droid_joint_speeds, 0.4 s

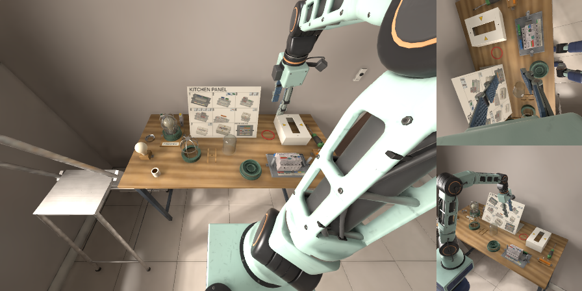R joints 33 7 24 100 -8 61 80, 501 -108 341, 20 -11 -97, -98 -8 -19, 62. Torso joints 414. Base. Head 0 50. Camera -3 135 686, 64 0 -77, 0 -100 0

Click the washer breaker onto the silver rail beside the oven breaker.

[-0.31, 0.15, 0.22, -0.16, -0.05, -0.11, 0.47, 0.53, 0.001, 0.000, 0.000, 0.000, 0.00, 0.00]
